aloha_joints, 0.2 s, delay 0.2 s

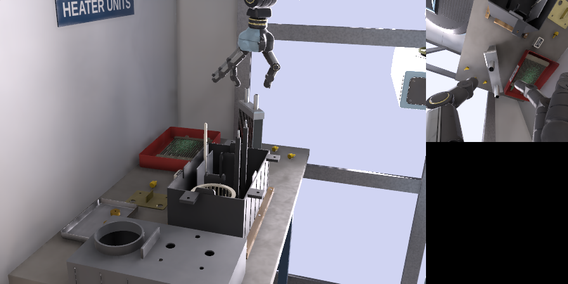R joints 6 32 -18 121 19 25 -60, 591 -210 321, 6 -5 -100, 93 37 4, 77, tips 0 -52 176, 30 124 158, 0 48 178, -30 120 161. Torso joints 657. Base. Camera 276 1221 651, 28 -89 -35, -95 -30 2
[0.108, 0.563, -0.309, 2.106, 0.331, 0.442, -1.040, 0.51, 0.000, -0.052, 0.176, 0.030, 0.124, 0.158, 0.000, 0.048, 0.178, -0.030, 0.120, 0.161, 0.657, 0.000, 0.000, 0.000]

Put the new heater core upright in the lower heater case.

[0.209, 0.578, -0.226, 2.083, 0.324, 0.484, -1.214, 0.53, 0.000, -0.053, 0.176, 0.030, 0.125, 0.157, 0.000, 0.051, 0.178, -0.030, 0.126, 0.157, 0.656, 0.000, 0.000, 0.000]
